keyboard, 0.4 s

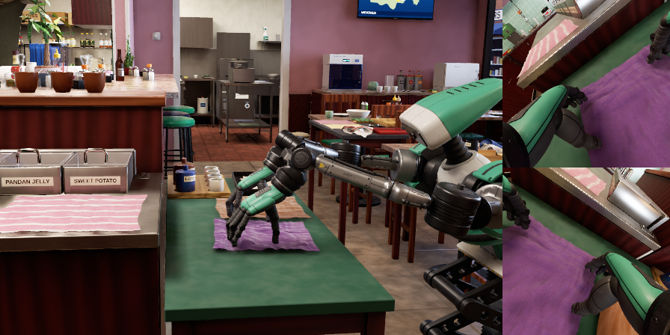R 6 407 1480, 1 99 -12, -100 1 -6, 78, tips 15 2 125, 21 96 127, 4 94 125, -12 95 122, -27 94 107. L 15 406 1294, -1 100 8, 100 1 8, 81, tips 15 1 125, 21 -95 125, 4 -95 125, -13 -95 122, -28 -96 106. Base. Camera 432, 0 18 98, 100 -2 0

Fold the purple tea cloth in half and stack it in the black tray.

R> d17 f3 s1 i1 e3 j1 z3 L> d17 f4 k1 e2 j1
